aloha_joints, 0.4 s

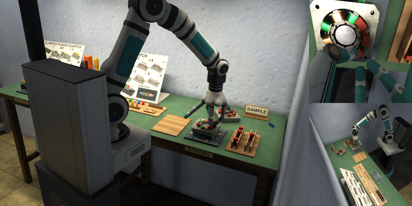R joints 23 19 113 1 47 105, 505 -182 100, 2 1 -100, -62 -79 -2, 22, tips 0 -19 147, 112 -37 129, 11 15 147, -11 15 147, -113 -37 129. Torso joints 630. Base. Camera -477 -632 644, 72 57 -40, 62 -78 0
[0.397, 0.338, 1.976, 0.019, 0.816, 1.827, 0.14, 0.000, -0.019, 0.147, 0.112, -0.037, 0.129, 0.011, 0.015, 0.147, -0.011, 0.015, 0.147, -0.113, -0.037, 0.129, 0.630, 0.000, 0.000, 0.000]

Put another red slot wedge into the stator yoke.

[0.472, 0.536, 1.703, 0.054, 0.955, 2.114, 0.14, 0.000, -0.019, 0.147, 0.112, -0.036, 0.130, 0.010, 0.015, 0.146, -0.010, 0.015, 0.146, -0.113, -0.037, 0.129, 0.630, 0.000, 0.000, 0.000]
